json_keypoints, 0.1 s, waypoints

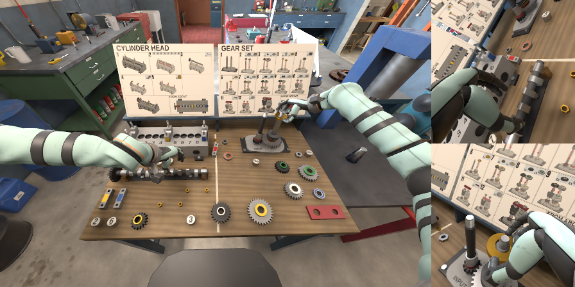R 610 -278 176, -9 54 -83, 99 17 1, 27, tips 14 12 91, 13 66 91, 5 37 53. L 424 136 113, 0 0 -100, -87 50 0, 51, tips 13 -8 104, 20 -71 105, 5 -71 105. Base. Head -1 41. Camera 141 -2 548, 66 -2 -75, -2 -100 0
{"right": {"points": [620.4, -342.9, 275.9, 586.3, -281.6, 175.7, 632.8, -273.6, 175.9], "thumb": [14.4, 11.8, 91.0], "index": [13.2, 65.7, 91.4], "middle": [5.3, 37.4, 53.0]}, "left": {"points": [424.1, 136.3, 232.6, 393.3, 153.5, 112.5, 454.9, 118.0, 112.7], "thumb": [12.5, -7.6, 104.5], "index": [19.8, -71.2, 105.5], "middle": [5.1, -71.3, 105.2]}, "base": [0.0, 0.0, 0.000], "head": [-0.022, 0.720]}

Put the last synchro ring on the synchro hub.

{"right": {"points": [621.0, -342.5, 259.5, 594.2, -280.7, 158.8, 625.7, -274.9, 159.1], "thumb": [14.3, 19.8, 89.9], "index": [14.0, 57.7, 89.5], "middle": [5.3, 37.5, 53.0]}, "left": {"points": [400.4, 89.7, 227.3, 369.6, 106.1, 107.1, 431.0, 70.6, 107.4], "thumb": [12.7, -7.2, 104.5], "index": [19.8, -71.4, 105.4], "middle": [5.2, -71.1, 105.2]}, "base": [0.0, 1.0, 0.000], "head": [-0.027, 0.719]}
